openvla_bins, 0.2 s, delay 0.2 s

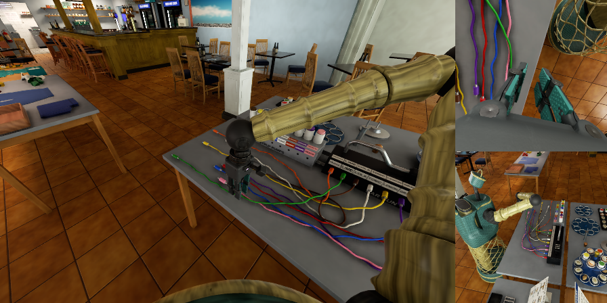R 39 136 595, 1 78 62, -69 45 -56, 26. Base. Camera 1425, 0 -78 -62

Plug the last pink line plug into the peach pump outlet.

128 128 128 128 128 128 59 164 128 128
